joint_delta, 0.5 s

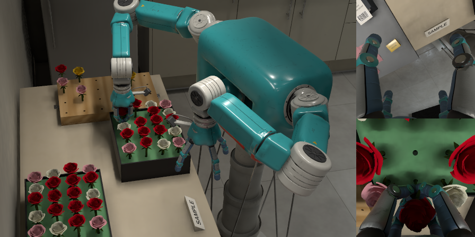R joints 58 76 -71 128 77 -76 38, 344 -303 73, 1 0 -100, 88 47 1, 1, tips 0 -6 122, 5 0 122, 0 9 123, -8 0 123. L joints 86 68 -55 123 -69 101 -13, 349 228 305, 0 0 -100, 0 -100 0, 126, tips 0 73 123, 73 0 123, 0 -73 123, -73 0 123. Torso joints 511. Base. Camera 951 1118 1259, -40 -68 -61, -87 49 3

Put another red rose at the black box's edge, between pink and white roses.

R481489493490478510498499t500502499i495501498m500495498r505500497 L501499500499500501500500 B500500500
